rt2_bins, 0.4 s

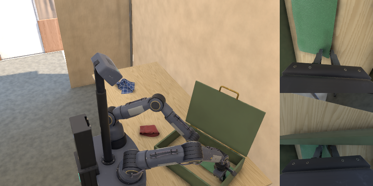R 605 -340 38, 28 -3 -96, -90 -36 -25, 26. L 526 -134 38, 23 8 -97, -90 -35 -25, 26. Base. Camera -239 -1028 1387, 31 75 -59, 92 -38 0

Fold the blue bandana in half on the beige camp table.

0 122 126 133 122 141 128 195 122 126 132 125 141 128 195 128 128 128
